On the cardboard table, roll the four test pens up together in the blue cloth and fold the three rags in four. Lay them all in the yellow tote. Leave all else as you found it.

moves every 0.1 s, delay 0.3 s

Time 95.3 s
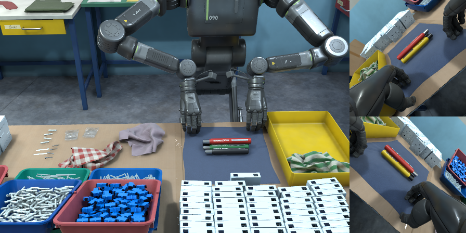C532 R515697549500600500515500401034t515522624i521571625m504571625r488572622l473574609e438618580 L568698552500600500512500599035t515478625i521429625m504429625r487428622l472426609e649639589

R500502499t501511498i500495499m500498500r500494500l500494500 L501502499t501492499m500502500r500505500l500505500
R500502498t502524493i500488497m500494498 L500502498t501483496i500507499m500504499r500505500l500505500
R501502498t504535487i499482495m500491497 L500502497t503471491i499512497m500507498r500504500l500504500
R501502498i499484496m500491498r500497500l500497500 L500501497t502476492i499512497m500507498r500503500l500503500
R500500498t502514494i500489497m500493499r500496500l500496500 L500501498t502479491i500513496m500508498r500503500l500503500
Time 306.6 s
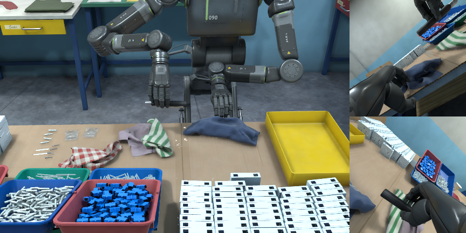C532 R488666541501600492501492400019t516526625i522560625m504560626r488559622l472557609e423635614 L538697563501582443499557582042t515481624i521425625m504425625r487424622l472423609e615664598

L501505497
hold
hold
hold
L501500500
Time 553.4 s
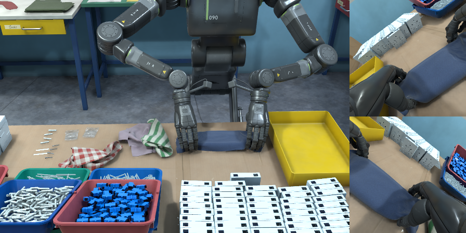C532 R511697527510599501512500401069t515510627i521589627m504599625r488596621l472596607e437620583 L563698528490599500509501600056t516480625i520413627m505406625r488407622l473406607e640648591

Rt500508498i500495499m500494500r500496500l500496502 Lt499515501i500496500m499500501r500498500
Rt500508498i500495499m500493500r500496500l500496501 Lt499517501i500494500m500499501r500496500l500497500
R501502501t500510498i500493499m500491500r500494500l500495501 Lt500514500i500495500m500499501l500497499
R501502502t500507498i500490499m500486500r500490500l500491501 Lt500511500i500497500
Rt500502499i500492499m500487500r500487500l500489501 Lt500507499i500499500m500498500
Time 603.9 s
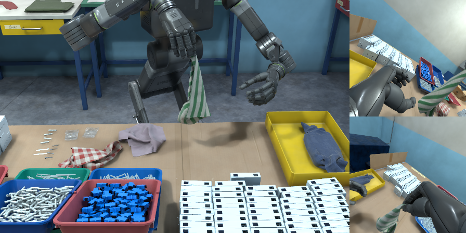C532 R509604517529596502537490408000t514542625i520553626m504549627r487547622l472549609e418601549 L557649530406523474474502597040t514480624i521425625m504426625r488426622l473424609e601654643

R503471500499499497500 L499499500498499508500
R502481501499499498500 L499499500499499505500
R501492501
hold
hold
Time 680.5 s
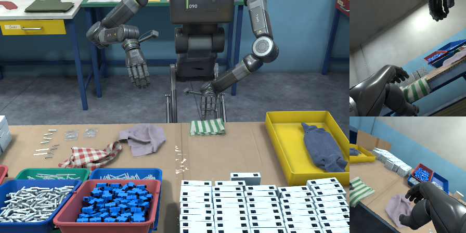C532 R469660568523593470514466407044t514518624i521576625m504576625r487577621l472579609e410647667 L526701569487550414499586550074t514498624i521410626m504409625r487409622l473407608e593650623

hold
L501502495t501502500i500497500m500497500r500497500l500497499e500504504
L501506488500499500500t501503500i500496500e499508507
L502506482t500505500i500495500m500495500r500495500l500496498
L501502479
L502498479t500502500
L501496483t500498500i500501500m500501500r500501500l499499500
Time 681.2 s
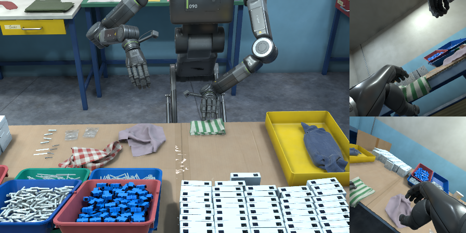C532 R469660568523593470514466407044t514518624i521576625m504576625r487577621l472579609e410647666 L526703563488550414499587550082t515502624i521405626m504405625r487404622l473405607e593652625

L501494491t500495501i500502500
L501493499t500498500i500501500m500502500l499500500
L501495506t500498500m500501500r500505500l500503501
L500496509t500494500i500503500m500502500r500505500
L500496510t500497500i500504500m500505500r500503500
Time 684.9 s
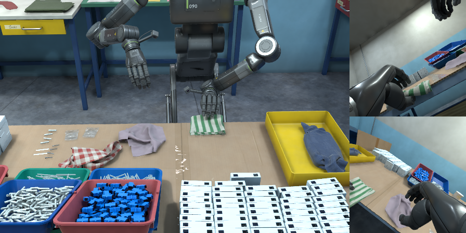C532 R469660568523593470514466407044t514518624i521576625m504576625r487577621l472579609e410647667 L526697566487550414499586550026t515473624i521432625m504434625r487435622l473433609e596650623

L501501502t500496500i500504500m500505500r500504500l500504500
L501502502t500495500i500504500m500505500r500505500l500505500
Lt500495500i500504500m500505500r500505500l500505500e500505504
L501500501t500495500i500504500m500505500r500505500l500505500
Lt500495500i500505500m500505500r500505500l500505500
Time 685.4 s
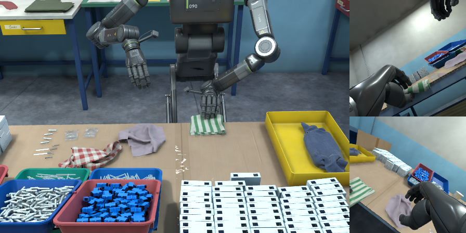C532 R469660568523593470514466407044t514518624i521576625m504576625r487577621l472579609e410647667 L526699567487550414499586550012t515467625i521438625m504442625r487442622l473440609e596651624

Lt499495500i500505500m500505500r500505500l500505500
Lt499495500i500505500m500506500r500505500l500505500
Lt500493500i500506500m500506499r500505500l500505500
Lt500492499i500507499m500506498
Lt500496498i500508498m500506498
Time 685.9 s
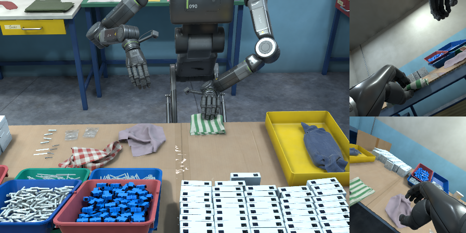C532 R469660568523593470514466407044t514518624i521576625m504576625r487577621l472579609e410647666 L526699567487550414499586550002t515462625i521444626m504447626r487449622l472447609e596651625

Lt500490497i500506498m500505498
Lt501483495i499509497m501506497
Lt502476492i499511496m501507496
Lt502475491i499512495
Lm501509495
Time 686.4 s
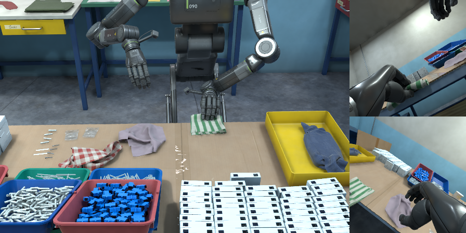C532 R469660568523593470514466407044t514518624i521576625m504576625r487577621l472579609e410647666 L526699567487550414499586550000t515463626i522447626m503449627r487452622l472451609e596651625

Li498512495
hold
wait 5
L501490497503499500500
L501480494506499500500
L502474491508499500500
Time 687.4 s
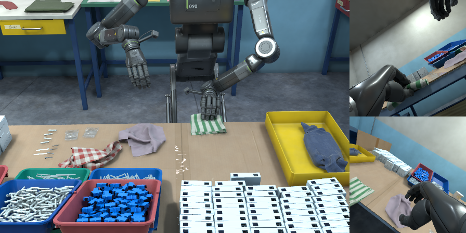C532 R469660568523593470514466407044t514518624i521576625m504576625r487577621l472579609e410647666 L526699567487550414499586550000t515461626i522446626m504448627r487452622l472451609e596651625

L503476491509499499500
L503476490508499499500e510483488
L503477490507499499500e508483489
L503478489506498499500e507484490
L505479488506498499500e507485492
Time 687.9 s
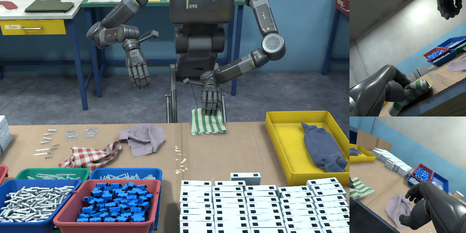C532 R469660568523593470514466407044t514518624i521576625m504576625r487577621l472579609e410647666 L527688563490561421499579561000t515461626i522446626m504448627r487452622l472451609e602644620

L506479487506499499500e508484492
L507479488505499500500e509484493
L508480488504499500500
L509479488503499499500
L510480488503499499500
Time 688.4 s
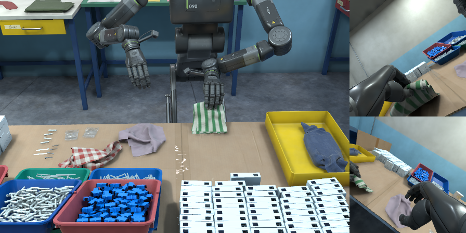C532 R469660568523593470514466407044t514518624i521576625m504576625r487577621l472579609e410647666 L529677556493569428499572570000t515461626i522446626m504448627r487452622l472451609e606636616

L510480488503499499500
L510481488503499499500
L509482489503499499500e506485495
L507488493e504489496
L503495498
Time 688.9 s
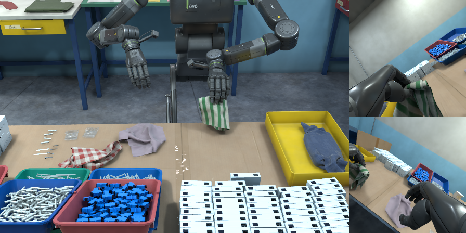C532 R469660568523593470514466407044t514518624i521576625m504576625r487577621l472579609e410647667 L533669550495573432499568573000t515461626i522446626m504448627r487452622l472451609e611629614

hold
hold
hold
hold
hold
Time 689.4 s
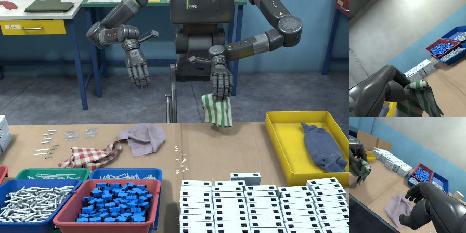C532 R469660568523593470514466407044t514518624i521576625m504576625r487577621l472579609e410647666 L535666549496574433499567574000t515461626i522446626m504448627r487452622l472451609e612626613

hold
hold
hold
hold
hold
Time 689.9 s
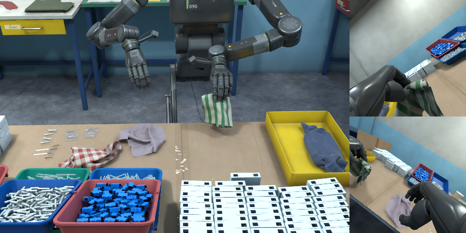C532 R469660568523593470514466407044t514518624i521576625m504576625r487577621l472579609e410647666 L535666549496574433499567574000t515461626i522446626m504448627r487452622l472451609e612627613

hold
hold
hold
hold
hold
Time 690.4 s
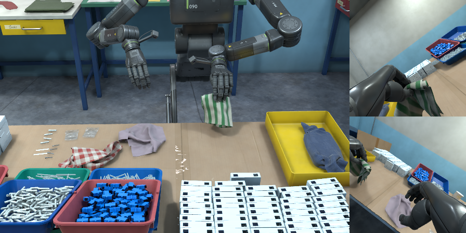C532 R469660568523593470514466407044t514518624i521576625m504576625r487577621l472579609e410647666 L535666549496574433499567574000t515461626i522446626m504448627r487452622l472451609e612627613

hold
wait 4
L511493495504500501500
L521487490509501502500
L527483488511501502500
L526484488512501502500e523475503
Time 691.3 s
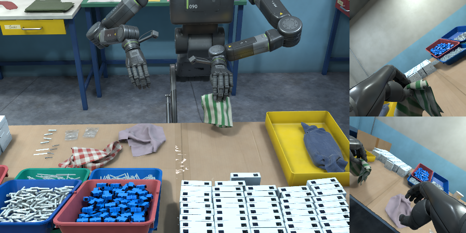C532 R469661568523593470514466407044t514518624i521576625m504576625r487577621l472579609e410647666 L536665548496575434499566576000t515461626i522446626m504448627r487452622l472451609e613626613

L525484488512501502500e521474503
L525485488511501502500e520476505
L526487489510501502500e519479506
L526489489510501502500
L527492489508501502500
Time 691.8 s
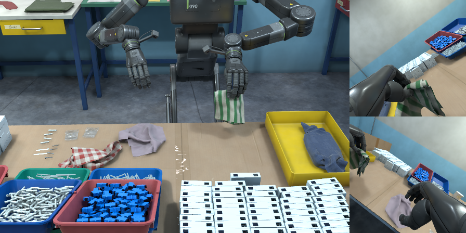C532 R469660568523593470514466407044t514518624i521576625m504576625r487577621l472579609e410647667 L549658542492587451498549587000t515461626i522446626m504448627r487452622l472451609e625614614

L527494488507500501500
L528496488506500501500
L528497488506500500500
L528498489506500500500e509487505
L528498489506500500500
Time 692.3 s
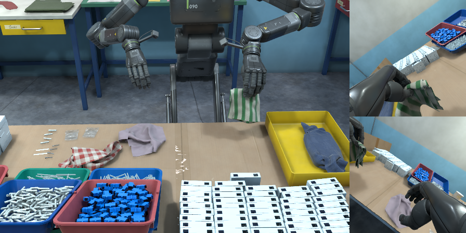C532 R469660568523593470514466407044t514518624i521576625m504576625r487577621l472579609e410647666 L562655536490593464498536593000t515461626i522446626m504448627r487452622l472451609e633607618

L528498489506500501500
L528498489506500501500
L528497488506500501500
L527498488506500500500
L527499488506500500500e501490501
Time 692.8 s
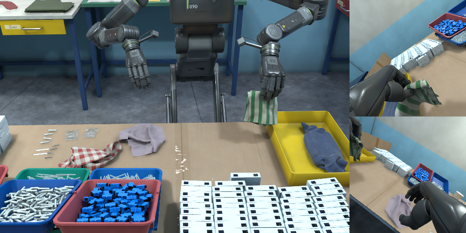C532 R469660568523593470514466407044t514518624i521576625m504576625r487577621l472579609e410647666 L577655529489596476498524597000t515461626i522446626m504448627r487452622l472451609e637601620

L527499489505500501500
L527501489504500501500
L528504489503500500500
L527504488502500500500
L526505488502500500500
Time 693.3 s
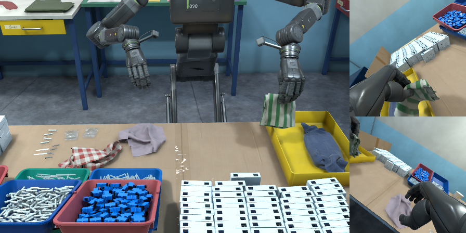C532 R469660568523593470514466407044t514518624i521576625m504576625r487577621l472579609e410647667 L591655523488598485498515599000t515461626i522446626m504448627r487452622l472451609e637598621

L522508489503500500500
L517512491
L511518493
L507520495e493508494
L502515498
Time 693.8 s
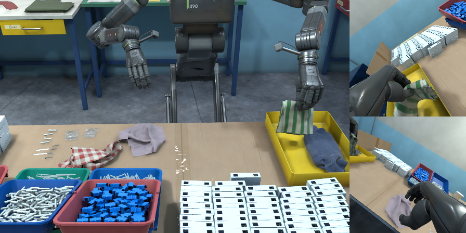C532 R469660568523593470514466407044t514518624i521576625m504576625r487577621l472579609e410647667 L602660517488599489498511599000t515461626i522446626m504448627r487452622l472451609e635600619

L501504500500500500500
hold
hold
hold
hold
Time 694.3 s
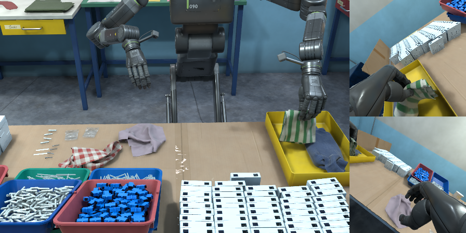C532 R469660568523593470515466407044t514518624i521576625m504576625r487577621l472579609e410647667 L603666516488599489498511599000t515461626i522446626m504448627r487452622l472451609e633603618

hold
L499498501
hold
hold
hold
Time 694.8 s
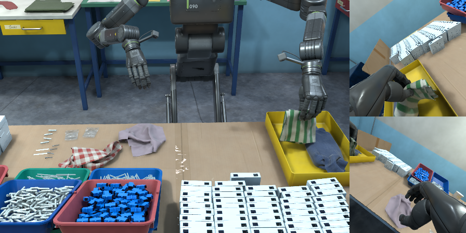C532 R469660568523593470515466407044t514518624i521576625m504576625r487577621l472579609e410647667 L603665516488599489498511599000t515461626i522446626m504448627r487452622l472451609e633603618

hold
hold
L502503499500500499500
L504507499500500498500
L504510501500500498500
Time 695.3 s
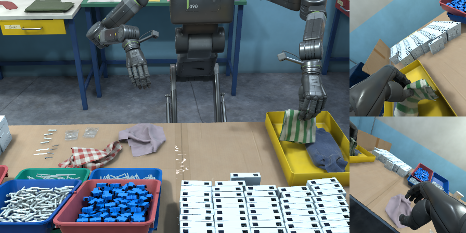C532 R469660568523593470514466407044t514518624i521576625m504576625r487577621l472579609e410647667 L603665516488599489498511599000t515461626i522446626m504448627r487452622l472451609e633603618

L503510505499500498500
L502511509499500498500
L501511511
L500510512499500499500
L499508512498500499500
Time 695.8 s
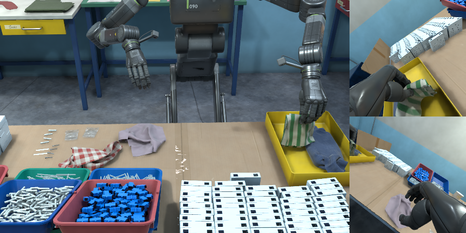C532 R469660568523593470515466407044t514518624i521576625m504576625r487577621l472579609e410647667 L605670517491599488498512599000t515461626i522446626m504448627r487452622l472451609e633605618

L499508513498500499500
L500508513498500499500
L500509513498500499500
L500508513498500499500
L499509513498500499500
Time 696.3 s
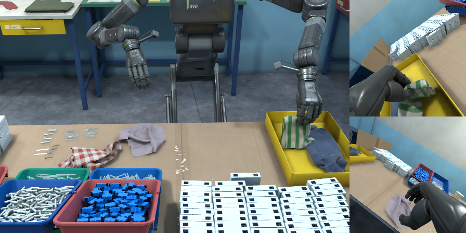C532 R469660568523593470515466407044t514518624i521576625m504576625r487577621l472579609e410647667 L605676523493599485499515599000t515461626i522446626m504448627r487452622l472451609e637607622

L499508513497499498500
L499509514497499498500
L499509513497500498500
L499509513498500498500
L498509513498500498500
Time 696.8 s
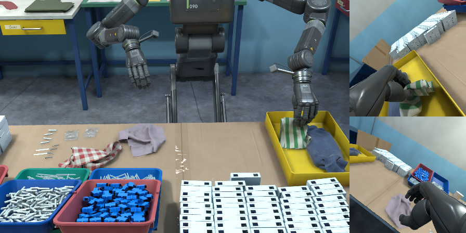C532 R469660568523593470515466407044t514518624i521576625m504576625r487577621l472579609e410647667 L605681529496598481498519598000t515461626i522446626m504448627r487452622l472451609e641611627

L499509512497499499500
L499510513497499499500e504507507
L499509513497500498500
L499508511497500498500
L500505508
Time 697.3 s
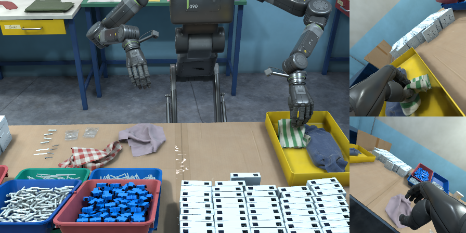C532 R469660568523593470515466407044t514518624i521576625m504576625r487577621l472579609e410647667 L604686535499597477498523597000t515461626i522446626m504448627r487452622l472451609e644615631

hold
hold
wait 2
L499501502501500500500t502477491
L499502503502500500500t501482493i499510496m500507496r500499500l500498500
L499501504t500495497i499501498m500499497r500492500l499493500
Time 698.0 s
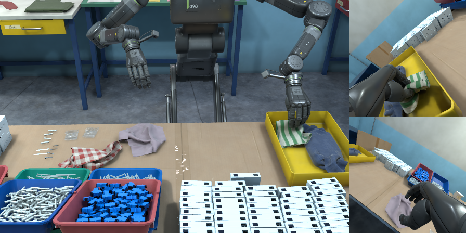C532 R469660568523593470515466407044t514518624i521576625m504576625r487577621l472579609e410647667 L604688538500597474498526597000t515461626i522446626m504448627r487452622l472451609e645617633

L500499504t500497498i499502499m500500498r500495500l500495500
L500499504t500503499i500496499m500494498r501492500l500490500
L500498504t500501499i500498499m500497499r500497500l500496500
L500497505t500507499i500492499m500491499r500492500l500493500
L500497505t500503500i500497500m500497500r500496500l500497500
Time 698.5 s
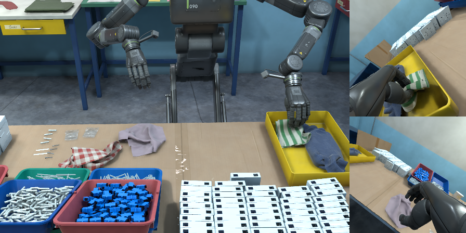C532 R469660568523593470515466407044t514518624i521576625m504576625r487577621l472579609e410647667 L604689540500597476498524597004t515463625i521444625m504444625r488445622l472443609e646617634

L500496504t500507501i500493501m500494501r500492500l500492500
L500496504i500496501m500497501r500495500l500495500
L500494504t500509500i500492500m500492500r500491500l500491500
L500492504t500501500i500499500m500499500r500499500l500499500
L500488504t500505500i500495500m500495500r500495500l500495500
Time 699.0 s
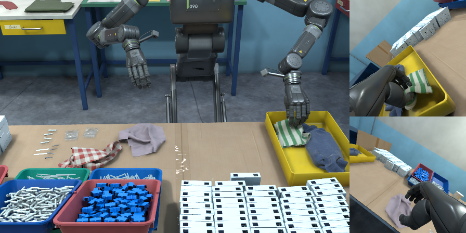C532 R469660568523593470515466407044t514518624i521576625m504576625r487577621l472579609e410647667 L604688541500597476498524597018t515469625i521437626m504437625r487436622l472435609e647616635

L500484504t500507500i500493500m500493500r500493500l500493500
L500478504
L499473504
L500469505
L500467506e507482505
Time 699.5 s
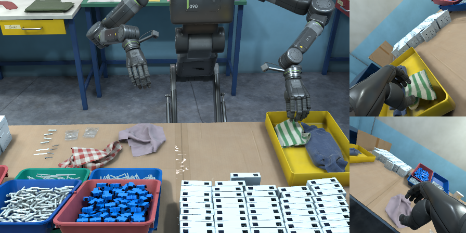C532 R469660568523593470515466407044t514518624i521576625m504576625r487577621l472579609e410647667 L604680543500597476498524597038t515479625i521427625m504427625r487426622l472425609e649613637

L500477505
hold
hold
hold
hold
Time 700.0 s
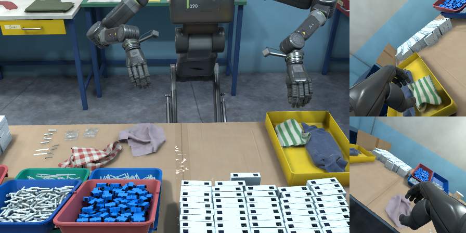C532 R469660568523593470515466407044t514518624i521576625m504576625r487577621l472579609e410647667 L604670545500597476498524597039t515480625i521426625m504426625r487426622l472424609e652607639

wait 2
Lt500504500i499495501m500504498r500501499
Lt500513502i498485502m501517487r501514493l501506499
Lt500524500i496475500m501529468r502530476l504522490
Lt500526498i495475497m502524459r502532456l507537470
Lt500519497i496484496m501511465r503518455l505529457
Lt501510498m501503484r501503473l503512465
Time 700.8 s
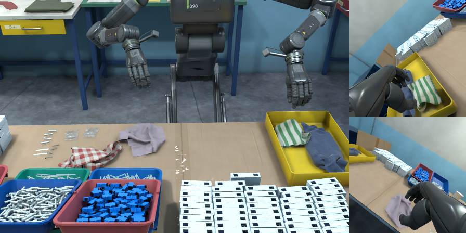C532 R469660568523593470515466407044t514518624i521576625m504576625r487577621l472579609e410647667 L604670545500597476498524597055t515498626i518406627m505451602r487450606l474441604e652607639

Lm500501494r500500491l501501483
Li500499500m500500497r500500498
Lr500500498l501500498
L500500501500503498500t500495501i500513502r500500497l500499496
L501501501501508495500t500490501i500517502l500499497
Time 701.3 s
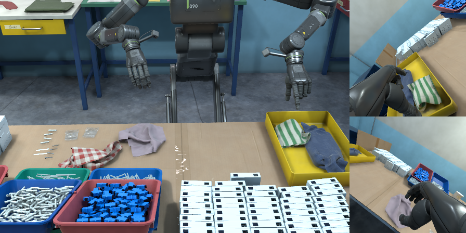C532 R469660568523593470515466407044t514518624i521576625m504576625r487577621l472579609e410647667 L604670545500597476498524597072t515512623i515394623m506457575r490460569l479462563e652607639

L502502502501513493500t500488501i500515501
L502502503501515493500t500487500i500511500
L502502503501515493500t500488500i500511500
L502502503501515492500t499488500i500511500
L502502503501515492500t500488500i500512500
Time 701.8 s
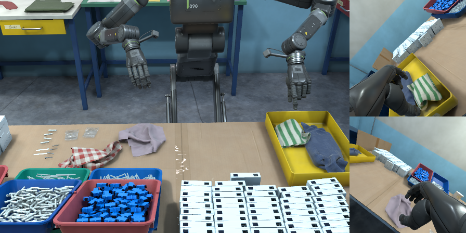C532 R469660568523593470515466407044t514518624i521576625m504576625r487577621l472579609e410647667 L605671546505597477518522596046t516497624i515415626m506456574r490460566l479461560e653605640

L501503503502515493500t500489500i500512500
L501503503502514493500t500490500i500506500
L501503503501514493500t500491500i500505500
L502502504501515492500t500500499i500504499
L502502504502515492500t501495499i501510498m500500498r500499498l500500498e498486495
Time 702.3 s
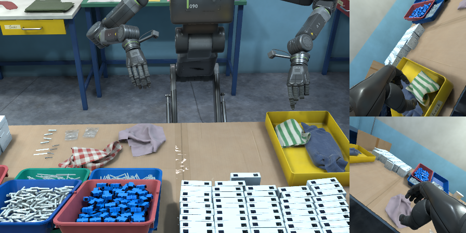C532 R469660568523593470515466407044t514518624i521576625m504576625r487577621l472579609e410647667 L606673547512596477545516588022t515480625i515430626m506457574r490460566l479461560e653601639

L501502503502515492500t500497500i500501500m500499500r500499500l500500499e497484494
L501503503501515493500t500496500i500502500m501500500r499500500
L501503503501515493500t500491498i500507498m500500498r500500498l500500499
L502503504501515492500t499500500i500499500m500500501r500500501l500500501
L502502503501515492500t499501501i499495501r500500501
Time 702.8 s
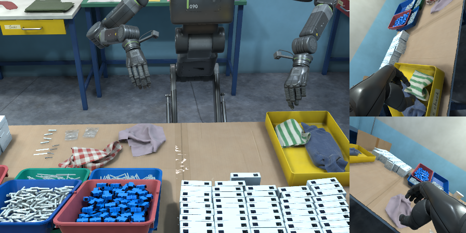C532 R469660568523593470515466407044t514518624i521576625m504576625r487577621l472579609e410647666 L607674548518595475566508575014t515475624i516435625m506456574r490459566l479461559e652595637

L502502504502515493500t500503501
L501502503502515493500
L501503504501515492500
L501503504501515492500
L502502503501515493500
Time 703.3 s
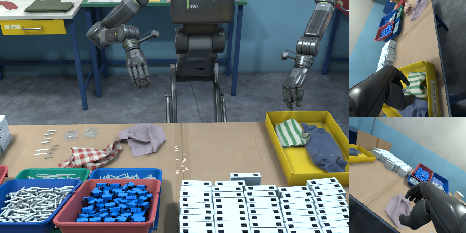C532 R469660568523593470515466407044t514518624i521576625m504576625r487577621l472579609e410647666 L608676550523593471583496555014t515473624i515433625m506456575r490460566l478461560e650593635

L502503503502515493500e498501498
L502503504502515492500
L502502503501515492500
L502503504501515492500
L502503504501515493500
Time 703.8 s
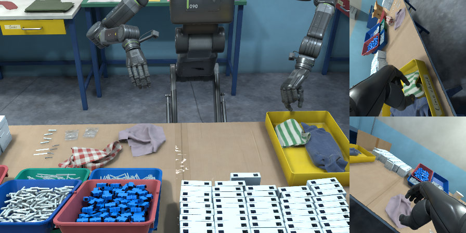C532 R469660568523593470514466407044t514518624i521576625m504576625r487577621l472579609e410647667 L609677551527590467594483531014t515473624i515433626m506456575r490460566l478461560e649594634

L502503504502515493500
L501502503501512494500
hold
hold
hold
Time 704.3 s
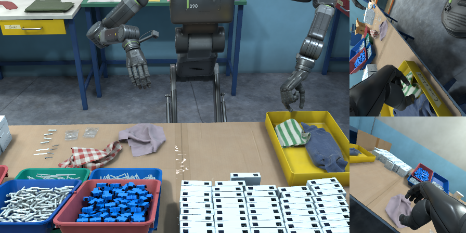C532 R469660568523593470515466407044t514518624i521576625m504576625r487577621l472579609e410647667 L610679552529587461595470505014t515473624i515433626m506456575r490460566l478461560e648596632

L501500500t500503500i500497500
L501503500499501501500
L500505500498501501500
L500505501497501502500
L499504500497501502500
L500505500497501502500
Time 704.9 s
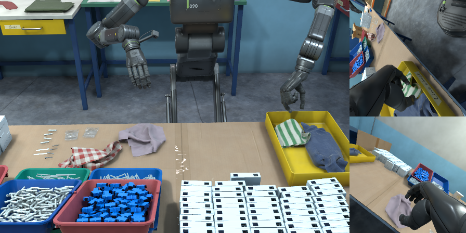C532 R469660568523593470515466407044t514518624i521576625m504576625r487577621l472579609e410647667 L610681552528587459596471505018t515476624i515430626m506456575r490460566l478461560e649597633

L500506500498502501500
L500506501498502501500
L499505500497502502500
L499505500497501502500
L500505500498501501500
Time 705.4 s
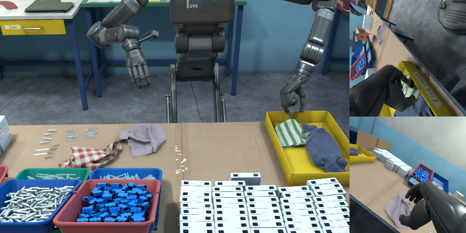C532 R469660568523593470515466407044t514518624i521576625m504576625r487577621l472579609e410647667 L610684552524586455597474503018t515476624i515430626m506456575r490460566l478461560e649600634

L500505500498501501500
L500505499498501501500
L500505499498501501500
L500505499498501501500
L500505499e499502499
